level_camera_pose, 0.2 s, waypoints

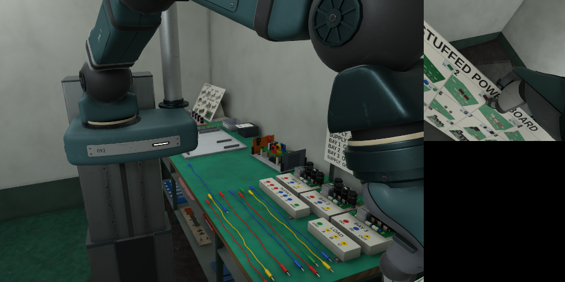R 142 225 177, -16 96 22, 54 27 -79, 0, tips 16 38 123, 23 50 124, 5 50 125. Base. Camera 1527, -1 33 94, 100 3 0
R535556294484596522554527421000t500500500i500500500m500500500 B500500500

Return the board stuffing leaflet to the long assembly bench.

R534555296t502522490i497487493m500490495 B501500500
